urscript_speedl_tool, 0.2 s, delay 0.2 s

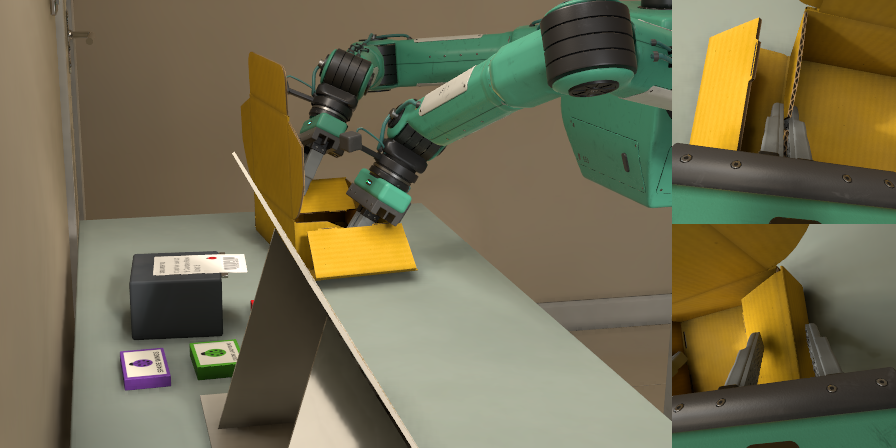R -63 426 1771, -39 83 -40, -29 29 91, 44. L 12 471 1556, -52 84 -17, -31 0 95, 3. Base. Camera 495, 0 26 96, 100 0 0

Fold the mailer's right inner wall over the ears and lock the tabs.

speedl(in_tool([-0.024, 0.015, 0.044, -0.39, -0.01, -0.23]), a=5) # right
rq_move(153) # right
speedl(in_tool([0.000, 0.000, 0.000, 0.00, 0.00, 0.00]), a=5) # left
rq_move(255) # left
set_base([0.000, 0.000, 0.00])
